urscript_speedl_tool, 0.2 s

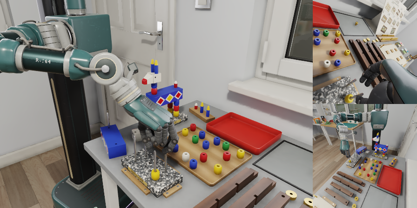R -2 336 492, 2 100 0, 96 -2 -28, 27, tips 15 26 124, 24 68 125, 7 68 125, -10 41 64, -21 39 59. Camera 457, 0 41 91, 100 1 0

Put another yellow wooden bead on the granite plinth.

speedl(in_tool([0.123, 0.099, -0.102, 0.02, 0.01, -0.05]), a=5)
rq_move(183)
set_thumb([0.000, 0.000, 0.000])
set_index([0.000, 0.000, 0.000])
set_middle([0.000, 0.000, 0.000])
set_ring([0.000, 0.000, 0.006])
set_little([0.000, 0.000, 0.000])
